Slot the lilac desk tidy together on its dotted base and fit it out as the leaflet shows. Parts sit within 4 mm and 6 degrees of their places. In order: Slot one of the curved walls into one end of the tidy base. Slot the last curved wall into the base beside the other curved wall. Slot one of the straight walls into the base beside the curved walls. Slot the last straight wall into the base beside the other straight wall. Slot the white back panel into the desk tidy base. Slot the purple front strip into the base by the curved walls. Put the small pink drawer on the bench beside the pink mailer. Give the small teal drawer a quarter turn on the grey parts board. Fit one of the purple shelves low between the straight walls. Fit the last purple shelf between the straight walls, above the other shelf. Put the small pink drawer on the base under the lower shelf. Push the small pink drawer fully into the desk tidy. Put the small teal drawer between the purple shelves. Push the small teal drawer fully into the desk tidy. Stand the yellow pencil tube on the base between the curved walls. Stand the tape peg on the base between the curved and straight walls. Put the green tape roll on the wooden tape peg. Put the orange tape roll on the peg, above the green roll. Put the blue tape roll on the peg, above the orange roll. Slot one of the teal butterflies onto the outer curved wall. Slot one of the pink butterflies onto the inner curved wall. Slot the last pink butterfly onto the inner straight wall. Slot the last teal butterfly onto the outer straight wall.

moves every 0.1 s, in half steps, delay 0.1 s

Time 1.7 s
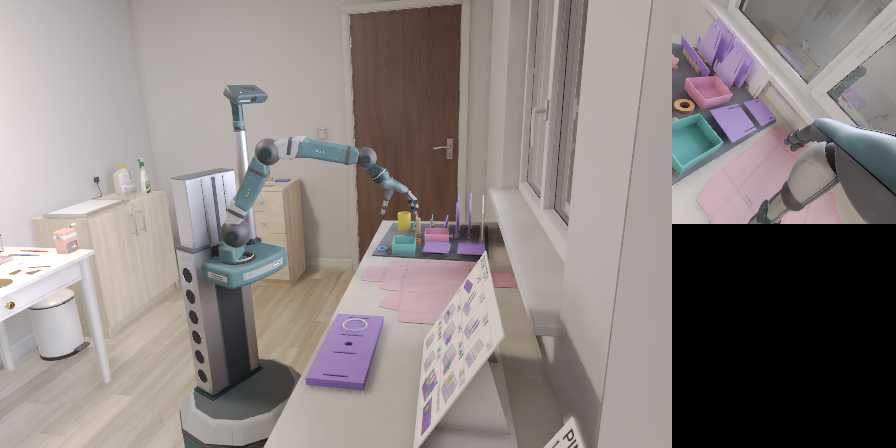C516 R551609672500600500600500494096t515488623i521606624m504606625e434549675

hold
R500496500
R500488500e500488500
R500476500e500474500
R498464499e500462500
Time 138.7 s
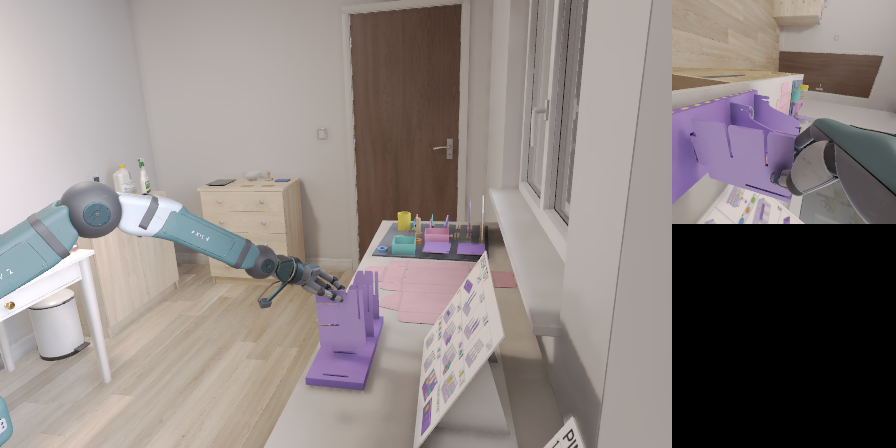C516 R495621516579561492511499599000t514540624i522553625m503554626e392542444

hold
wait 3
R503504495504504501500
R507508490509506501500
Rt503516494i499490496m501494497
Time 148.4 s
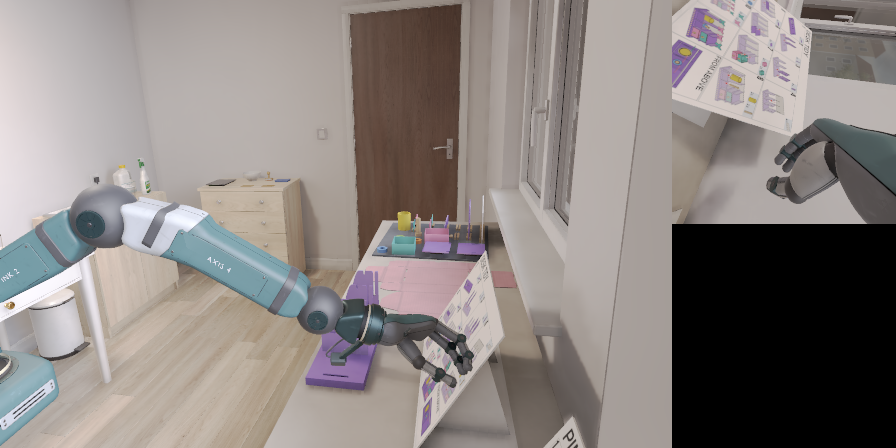C516 R543607414564556447573480566018t515530624i521563625m504564626e411539421

B551500506
B555500506
B557500506
B561501507
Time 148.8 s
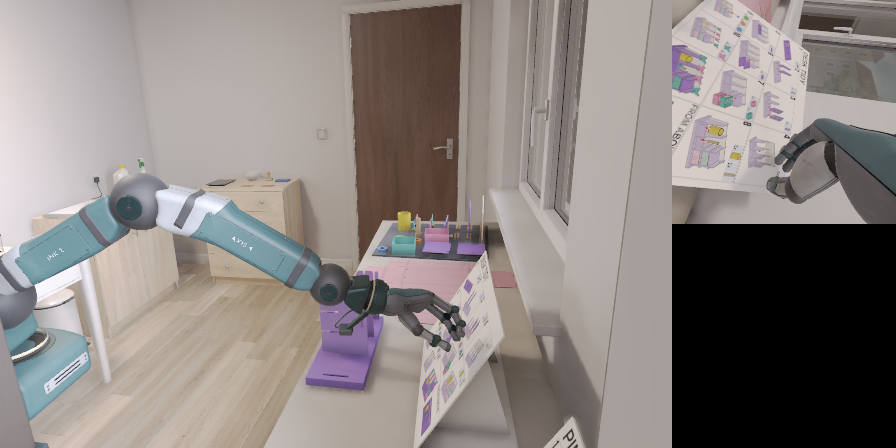C516 R546607441565556448571480567018t515530624i521563625m504564626e414539445

B563501508
B566501506
B567500505
B569500506
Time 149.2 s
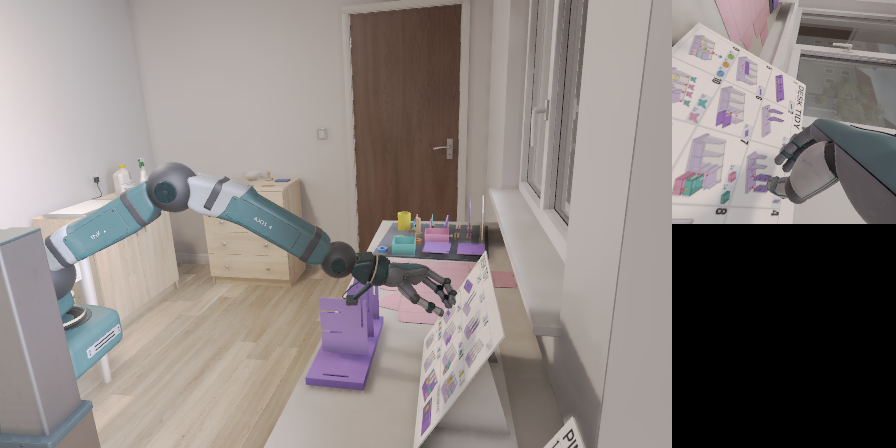C516 R550607474566556449570480569018t515530624i521563625m504564626e418539474

B570501508
B572501509
B574501507
B574500506
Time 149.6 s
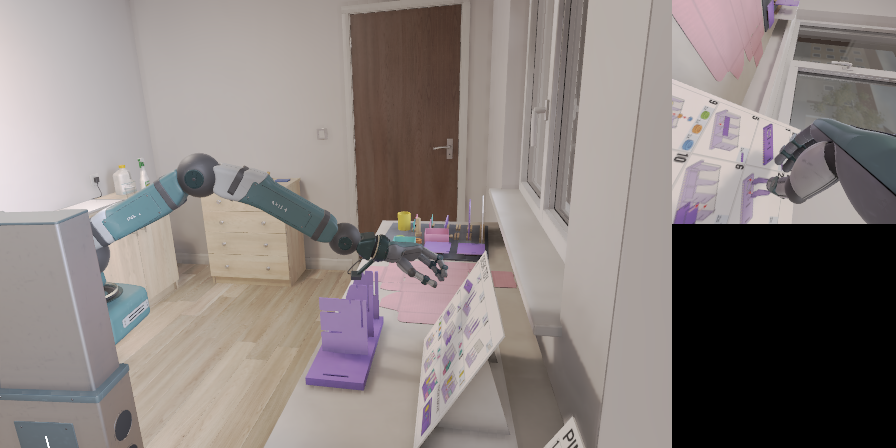C516 R554607509567556451568480570018t515530624i521563625m504564626e422539506

B574500507
B574501509
B574501509
B574501506
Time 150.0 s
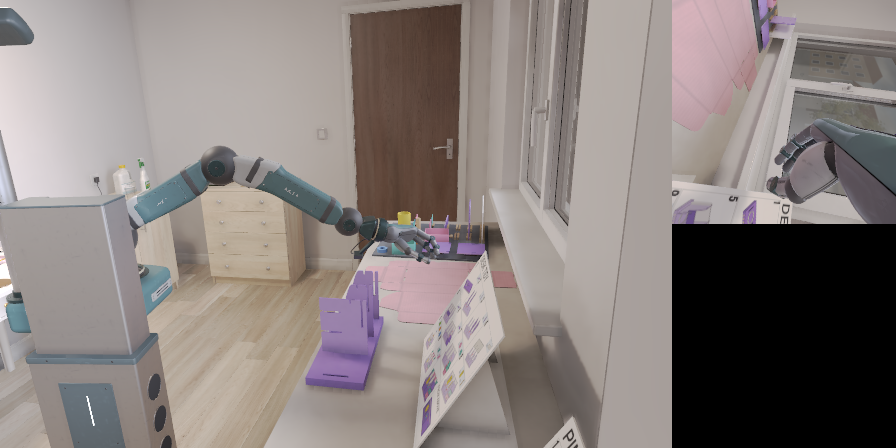C516 R556607548568556453566480572018t515530624i521563625m504564626e424539541

B574500506
B572500507
B571501509
B570501509
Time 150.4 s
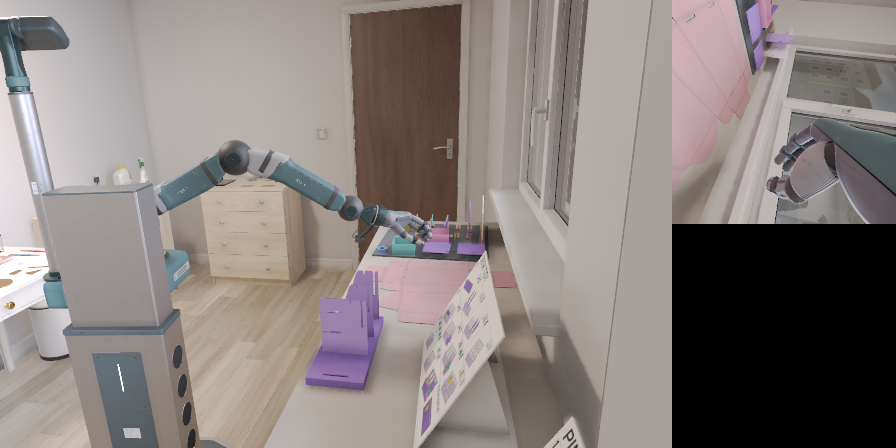C516 R558607584569556454565480573018t515530624i521563625m504564626e427539575

B568500506
B566500505
B564501508
B562501508
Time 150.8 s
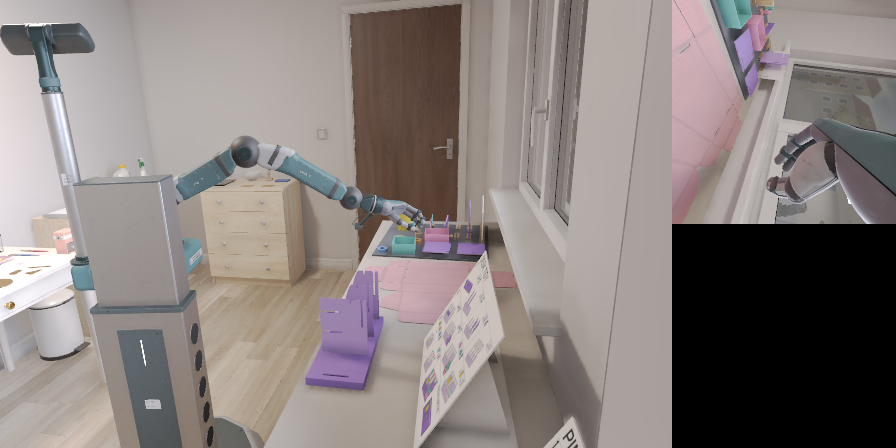C516 R559607618570556455563480575018t515530624i521563625m504564626e428539606

B558500505
B555500504
B552500506
B549500506
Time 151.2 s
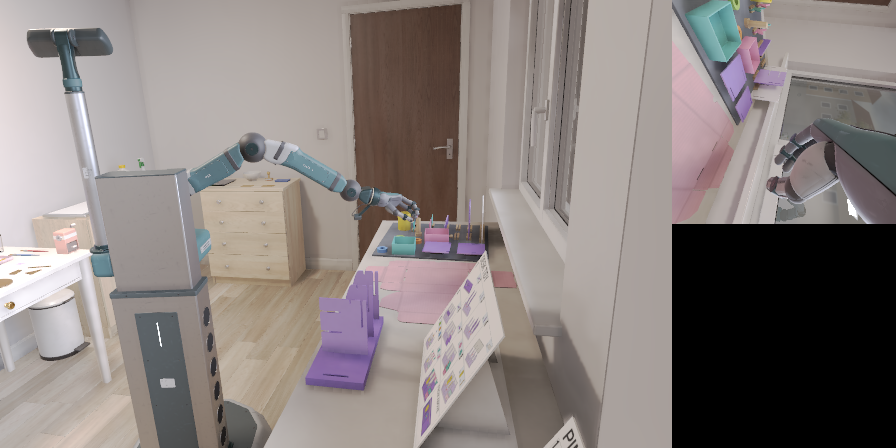C516 R559607644571556456562480576018t515530624i521563625m504564626e428539634

B546500505
B542500505
B538500505
B533500504
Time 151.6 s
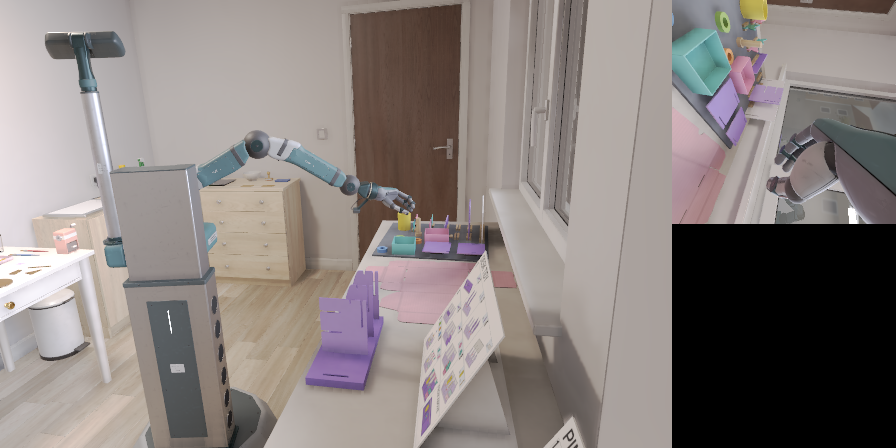C516 R559607670572556458561480577018t515530624i521563625m504564626e428539655

B529500503
B526500503
B521500503
B517500502
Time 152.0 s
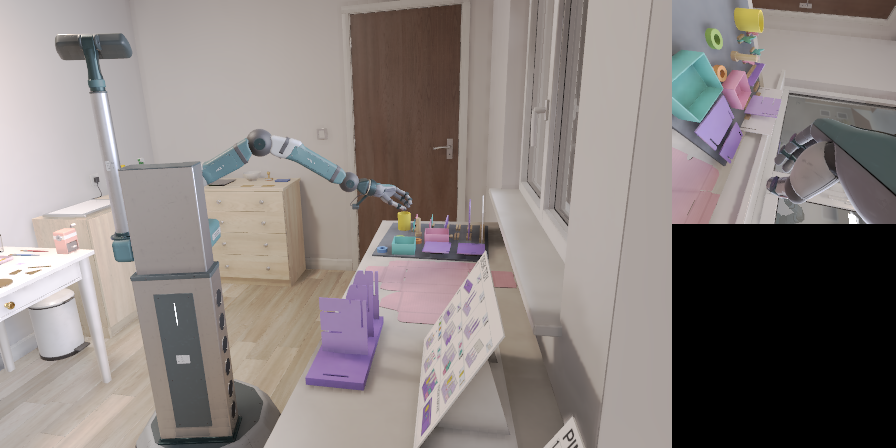C516 R559607684572556458560480577018t515530624i521563625m504564626e428539670

B512500501
B508500500
hold
B502500499
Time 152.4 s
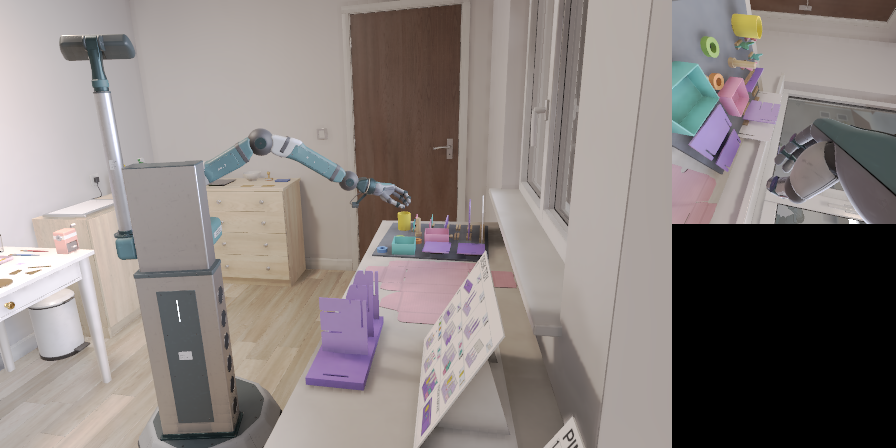C516 R559607690572556459560480578018t515530624i521563625m504564626e428539676

B505500498
B510500495
R500500503 B515500493
B519500491
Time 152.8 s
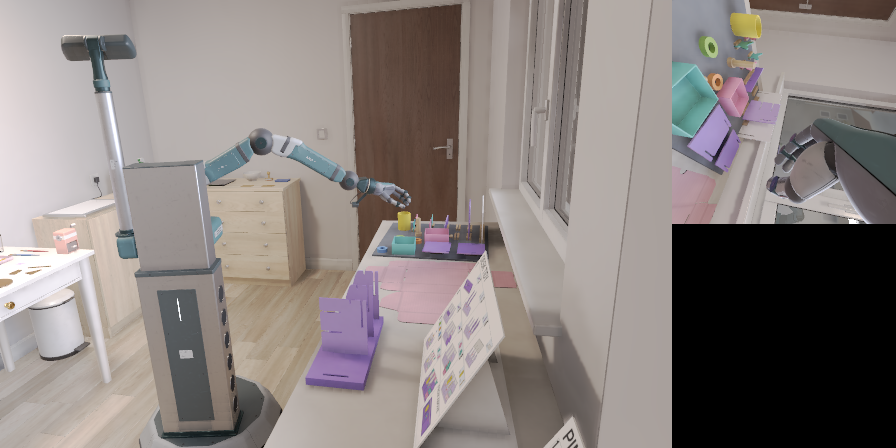C516 R559607691572556458561480577018t515530624i521563625m504564626e428539678

B523500489
B527500487
B531500485
B535500483
